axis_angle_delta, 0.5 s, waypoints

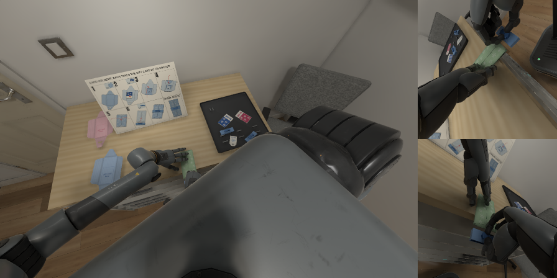R 265 -61 862, 7 -4 -100, 75 -66 7, 0, tips 17 35 107, 25 55 109, 6 45 64, -13 42 57. L 427 -13 875, 35 13 -93, 27 93 23, 47, tips 71 -87 87, 34 -146 93, 6 -156 98, -22 -148 92. Base. Camera 99 -39 1615, 36 -27 -89, -61 -79 0

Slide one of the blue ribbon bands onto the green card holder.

right position: 0.9 -0.1 0.3; rotation: -0.11 0.81 0.58 0.9; gripper: 0.0; thumb: 0.1 0.5 -0.2; index: 0.0 -0.6 -0.3; middle: 0.0 -0.1 0.1; ring: 0.0 -0.1 0.0
left position: 0.1 0.3 -0.3; rotation: 0.93 -0.35 0.06 1.5; gripper: 4.5; index: 0.0 0.4 0.5; middle: 0.0 -0.1 -0.2; ring: 0.0 0.0 0.1
base: 0.0 0.0 0.0
